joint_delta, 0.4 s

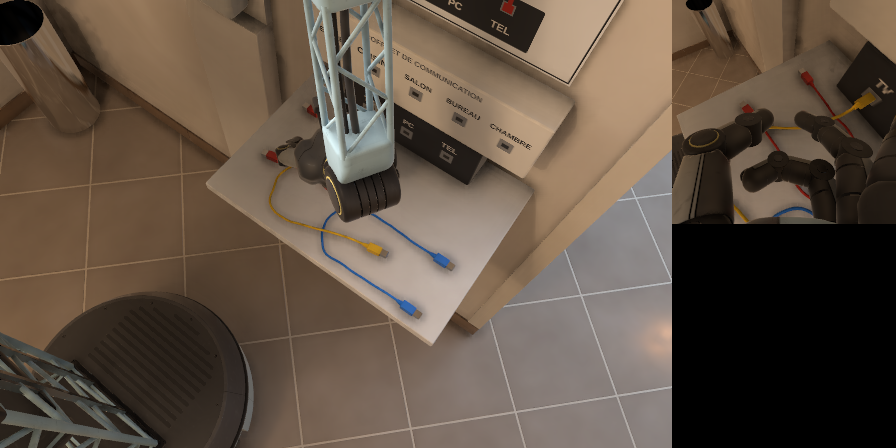R joints 27 74 -17 106 -90 -65 94, 579 -189 975, 39 64 -66, 84 -55 -3, 23, tips 0 -24 175, 30 126 156, 0 22 178, -30 -25 120. Torso joints 859. Camera 163 -539 1780, 35 24 -91, 60 -80 2

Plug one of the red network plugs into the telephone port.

R465520470433371470507500t500500500i500502498m500500500r500500501
